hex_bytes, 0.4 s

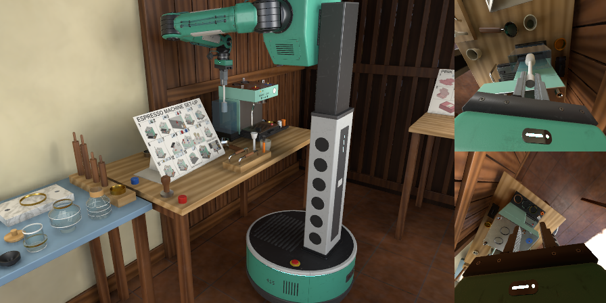R 240 122 2167, 0 100 0, 99 0 10, 40. L -25 317 1877, -1 100 -1, -53 1 85, 17. Base. Camera 628, -1 35 94, 100 2 0

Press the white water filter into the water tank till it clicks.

800800800800800800A3F7FC809B46800800800FFF800800800
